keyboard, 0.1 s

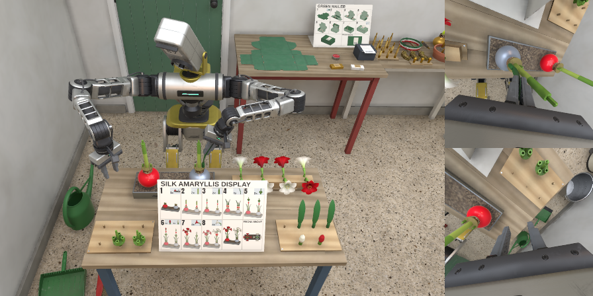R -403 996 915, 0 100 0, -59 0 -81, 36. L -36 1013 1061, -44 90 -1, -90 -44 -3, 4. Base. Camera 1254, 2 68 73, 100 -3 0

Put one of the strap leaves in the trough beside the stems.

L> z12
